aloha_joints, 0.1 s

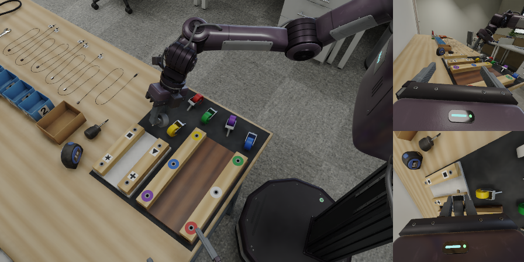R joints 41 -3 -28 59 -63 -54 -62, 594 76 111, 22 41 -89, -40 -79 -47, 28. L joints -15 82 -62 90 65 36 -101, 378 386 144, 81 -58 -7, -57 -82 4, 110. Torso joints 815. Camera 289 469 817, 22 -48 -85, -91 -41 0
[-0.255, 1.431, -1.076, 1.577, 1.142, 0.628, -1.760, 1.00, 0.713, -0.045, -0.489, 1.026, -1.093, -0.938, -1.075, 0.25, 0.815]

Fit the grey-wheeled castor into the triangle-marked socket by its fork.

[-0.255, 1.431, -1.076, 1.577, 1.142, 0.628, -1.760, 1.00, 0.704, -0.087, -0.450, 1.016, -1.089, -1.009, -0.945, 0.00, 0.815]
